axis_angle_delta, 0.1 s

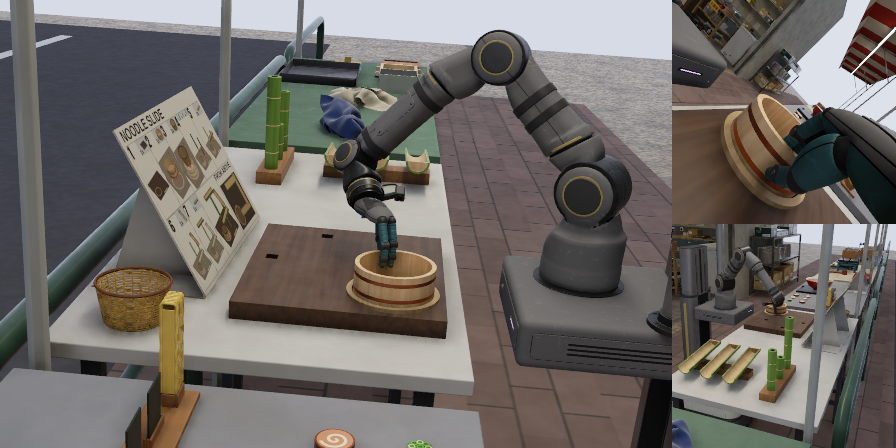R 385 36 62, -16 39 -91, -26 87 42, 3, tips 12 31 104, 18 47 105, 4 47 104. Base. Camera 388 1399 582, 6 -95 -32, -99 -8 6

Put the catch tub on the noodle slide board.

position: 0.0 0.0 -0.1; rotation: 0.82 0.43 -0.38 0.1; gripper: 0.1; thumb: -0.1 0.1 0.0; index: 0.0 0.0 0.1; middle: -0.1 0.0 0.1
base: 0.0 0.0 0.0
